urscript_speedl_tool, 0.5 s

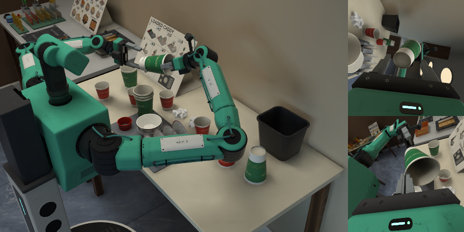R -77 839 1497, -78 42 47, 60 25 76, 2. L -191 866 1626, 86 11 -49, 9 -99 -6, 80. Camera 1191, -3 59 81, 100 5 0

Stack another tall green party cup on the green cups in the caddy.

speedl(in_tool([0.042, -0.007, 0.129, -0.38, -1.30, -0.53]), a=5) # right
rq_move(255) # right
speedl(in_tool([0.134, -0.125, -0.103, 1.29, -0.05, 0.14]), a=5) # left
rq_move(158) # left
